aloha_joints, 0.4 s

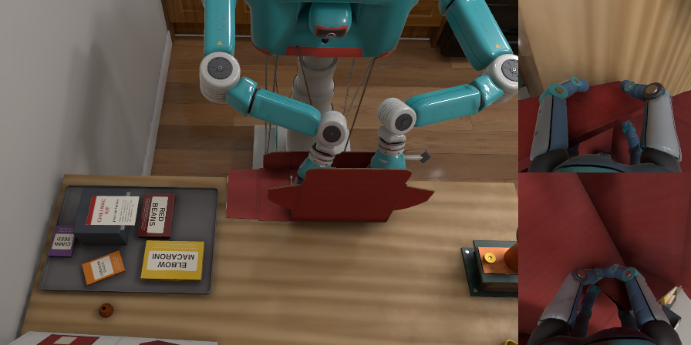R joints 80 18 -80 78 -132 89 -25, 556 -59 837, 48 -25 -84, 14 -92 36, 1, tips 0 -6 122, 8 0 122, 0 8 123, -7 0 122. L joints 68 40 -66 101 -132 83 121, 542 138 864, 48 1 -88, 59 74 33, 69, tips 0 37 123, 37 0 123, 0 -45 124, -38 0 123. Torso joints 403. Base. Camera 1109 -151 1899, -51 -2 -86, -3 100 0
[1.189, 0.699, -1.151, 1.764, -2.299, 1.449, 2.117, 0.55, 0.000, 0.037, 0.123, 0.037, 0.000, 0.123, 0.000, -0.045, 0.124, -0.038, 0.000, 0.123, 1.389, 0.319, -1.388, 1.360, -2.308, 1.553, -0.434, 0.01, 0.000, -0.006, 0.122, 0.008, 0.000, 0.122, 0.000, 0.008, 0.123, -0.007, 0.000, 0.122, 0.403, 0.000, 0.000, 0.000]

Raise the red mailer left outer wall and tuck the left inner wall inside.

[1.187, 0.694, -1.160, 1.758, -2.322, 1.444, 2.118, 0.39, 0.000, 0.037, 0.123, 0.038, 0.000, 0.123, 0.000, -0.035, 0.123, -0.037, 0.000, 0.123, 1.373, 0.312, -1.399, 1.339, -2.301, 1.530, -0.453, 0.00, 0.000, 0.006, 0.115, -0.010, -0.002, 0.110, -0.001, -0.010, 0.111, 0.012, 0.000, 0.110, 0.403, 0.000, 0.000, 0.000]
